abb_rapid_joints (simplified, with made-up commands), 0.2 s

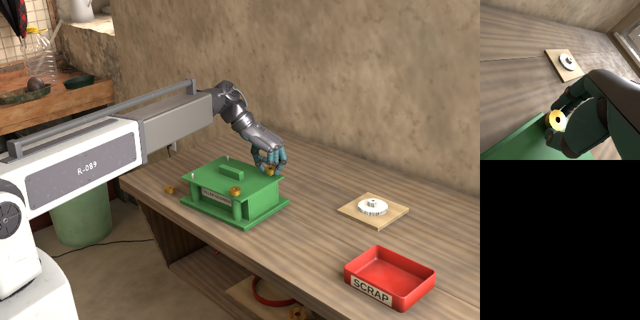R joints -6 86 232 -37 -79 83, 806 -28 105, 0 0 -100, 31 -95 0, 24, tips 15 27 122, 24 66 123, 6 67 123, -9 31 78, -18 32 70. Torso joints 659. Base. Camera -257 -791 743, 70 57 -42, 60 -79 -7
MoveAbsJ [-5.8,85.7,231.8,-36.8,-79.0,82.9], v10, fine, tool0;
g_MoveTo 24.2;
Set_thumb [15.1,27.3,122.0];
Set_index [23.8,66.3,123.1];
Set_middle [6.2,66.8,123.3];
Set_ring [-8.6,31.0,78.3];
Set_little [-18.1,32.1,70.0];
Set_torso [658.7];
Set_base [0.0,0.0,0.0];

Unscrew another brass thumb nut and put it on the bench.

MoveAbsJ [-5.0,85.6,210.6,-35.1,-71.3,72.3], v500, fine, tool0;
g_MoveTo 8.1;
Set_thumb [16.1,36.3,119.0];
Set_index [22.8,63.3,122.1];
Set_middle [6.2,61.8,121.3];
Set_ring [-8.6,30.0,75.3];
Set_little [-17.1,32.1,68.0];
